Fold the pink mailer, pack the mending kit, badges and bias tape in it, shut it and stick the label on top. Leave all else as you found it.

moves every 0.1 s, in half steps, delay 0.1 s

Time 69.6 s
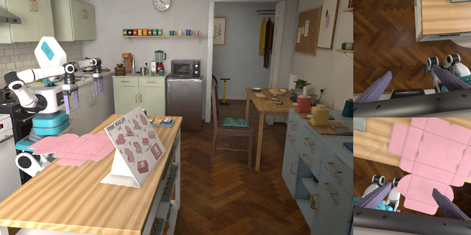C517 R336617681500600500496500400128e276562637 L334621848500600500496500400128e269570883

hold
R500496500 L500496500
R500488500e500488500 L500488500e500488500
R500476500e500474500 L500476500e500474500
R500464500e500464500 L500466500e500464500
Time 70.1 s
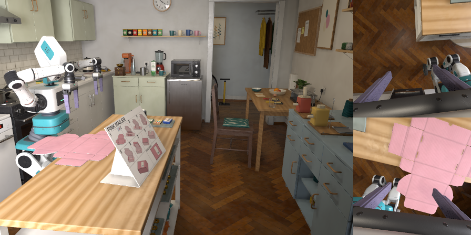C517 R336614681500600500496500400128e276559637 L334618848500600500496500400128e269567882

R500456500e500460500 L500456500e500460500
R500450500e499456503 L500450500e501456497
R500456500e499458503 L500456500e499458498
R500460500e500460500 L500460500e500460500
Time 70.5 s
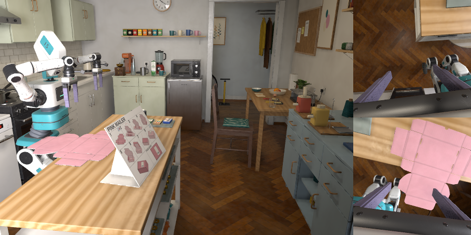C517 R336605681500600500496500400128e276552637 L334609848500600500496500400128e269560882

R500462500e500460500 L500460500e500460500
R500460500e500460500 L500460500e500460500
R500460500e500460500 L500460500e500460500
R500458500e500460500 L500460500e500460500
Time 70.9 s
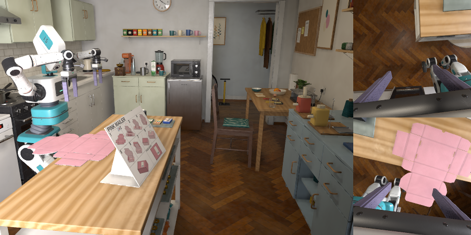C517 R336595681500600500496500400128e276540638 L334599848500600500496500400128e269549882

R500462500e500462500 L500462500e500462500
R500464500e500462500 L500462500e500462500
R500464500e500462500 L500462500e500462500
R500462500e500462500 L500464500e500462500
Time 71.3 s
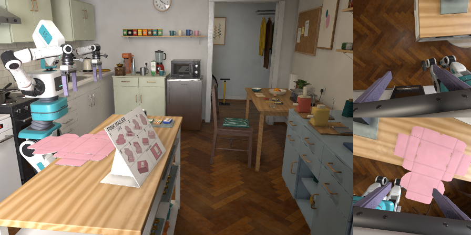C517 R336586681500600500496500400128e276532638 L334590848500600500496500400128e269540882

R500462500e500462500 L500464500e500462500
R500462500e500462500 L500462500e500462500
R500464500e500462500 L500462500e500462500
R500466500e501464497 L500466500e501464502
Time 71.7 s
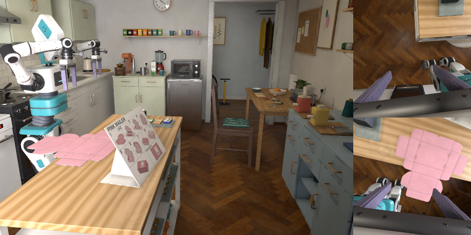C517 R336579681500600500496500400128e276525638 L334583848500600500496500400128e269533882

R500472500e502466495 L500474500e500466504
R500484500e501476497 L500484500e500478504
hold
hold
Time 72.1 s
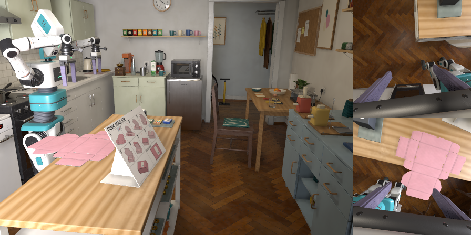C517 R336574681500600500496500400128e276518637 L334578848500600500496500400128e269527883

hold
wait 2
E505499
E524497
E548495
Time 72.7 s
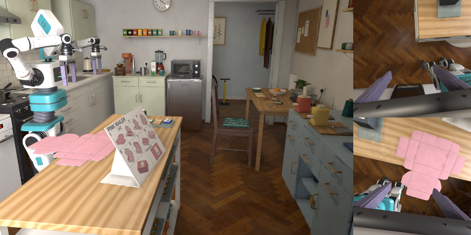C517 R336574681500600500496500400128e276518637 L334578848500600500496500400128e269527883

E561494
E553495
hold
hold
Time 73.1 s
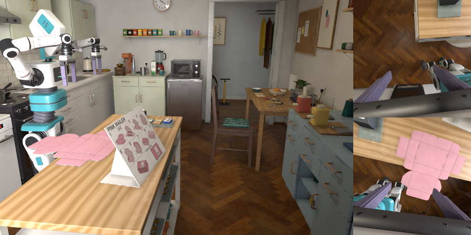C517 R336574681500600500496500400128e276518637 L334578848500600500496500400128e269527883

hold
hold
hold
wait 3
L501500496498498500500
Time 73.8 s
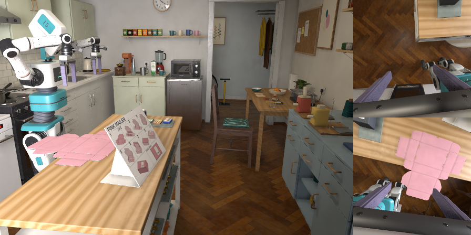C517 R336574681500600500496500400128e276518637 L334578848500600500496500400128e269527883

L502502491494496499500
L501504485490492500500
L501506477488488501500
L503506469484484499500e494504501
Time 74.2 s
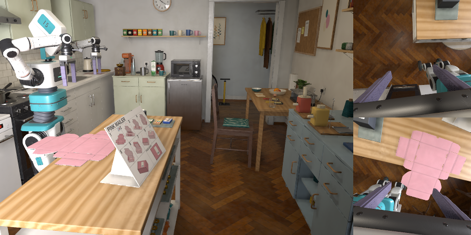C517 R336574681500600500496500400128e276518637 L334579844500600493502493400128e269528883

L504504460478480501500e493508504
L503502456474476502500e493512508
L505500450470474502500e494516510
L506496443466470505500e496518509
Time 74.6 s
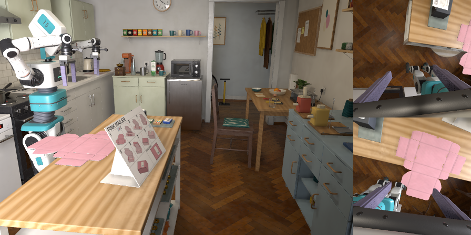C517 R336574681500600500496500400128e276518637 L335580836502597477517477404128e268529884

L507490437463466510500e496518509
L510484432458462513500e496522511
L513476430454460516500e497526513
L516466431451458521500e497526513
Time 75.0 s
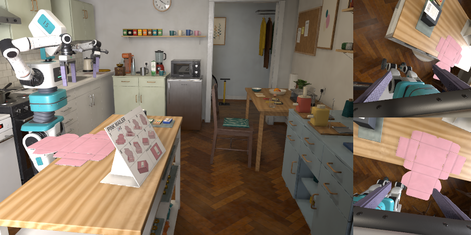C517 R336574681500600500496500400128e276518637 L337577822504587450544454423128e267533886

L518456431446456526500e497530513
L522446434444454533500
L528436439441452541500
L531428446437454549500
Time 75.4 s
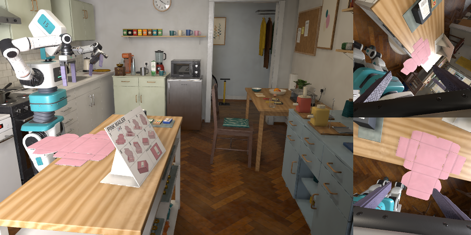C517 R336574681500600500496500400128e276518637 L341566807510561422577445467128e267539889

L538420457432456554500e503540514
L545416472430456562500e505542513
L552416485429460571500e508536510
L561420497426464575500e510538510
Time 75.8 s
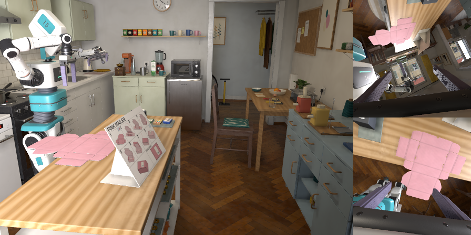C517 R336574681500600500496500400128e276518637 L350549798522522405597483518128e267546891

L568428512422468583500e508542510
L575438525419474589500e514536507
L581454535416480594500e516536507
L587476544415482598500e515534505
